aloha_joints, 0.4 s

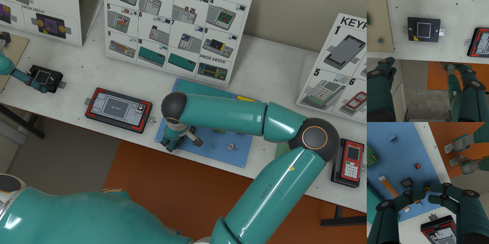R joints 126 57 -92 124 100 -74 -64, 387 -76 878, 0 0 -100, -91 41 0, 4, tips 0 -12 130, 12 11 131, -12 7 130. L joints 56 118 -20 118 -62 87 -58, 380 393 990, 1 -1 -100, 0 -100 1, 126, tips 0 75 145, 12 -74 147, -12 -74 147. Torso joints 392. Base. Camera 134 -175 1794, 31 10 -94, 29 -96 -1
[0.985, 2.068, -0.353, 2.062, -1.086, 1.524, -1.018, 1.00, 0.000, 0.075, 0.145, 0.012, -0.074, 0.147, -0.012, -0.074, 0.147, 2.196, 0.994, -1.601, 2.169, 1.744, -1.298, -1.120, 0.03, 0.000, -0.012, 0.130, 0.012, 0.011, 0.131, -0.012, 0.007, 0.130, 0.392, 0.000, 0.000, 0.000]

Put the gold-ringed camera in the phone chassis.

[0.985, 2.068, -0.353, 2.062, -1.085, 1.524, -1.018, 1.00, 0.000, 0.075, 0.145, 0.012, -0.074, 0.147, -0.012, -0.074, 0.147, 2.209, 0.879, -1.569, 2.045, 1.782, -1.328, -1.157, 0.01, 0.000, -0.010, 0.128, 0.012, 0.008, 0.130, -0.012, 0.007, 0.130, 0.392, 0.000, 0.000, 0.000]
